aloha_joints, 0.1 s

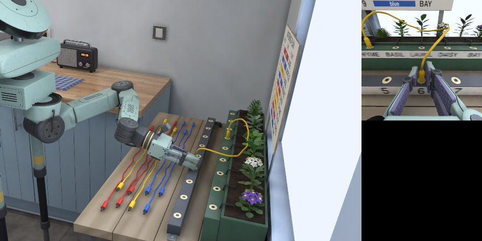R joints -60 99 83 136 -27 -73 93, 789 -63 63, 96 -5 -26, -5 -100 0, 18. Torso joints 572. Base. Camera 849 -1046 628, -11 91 -40, 98 16 10
[-1.051, 1.724, 1.448, 2.373, -0.463, -1.278, 1.625, 0.15, 0.572, 0.000, 0.000, 0.000]

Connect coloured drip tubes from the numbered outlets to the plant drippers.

[-1.051, 1.726, 1.447, 2.372, -0.468, -1.279, 1.626, 0.18, 0.572, 0.000, 0.000, 0.000]
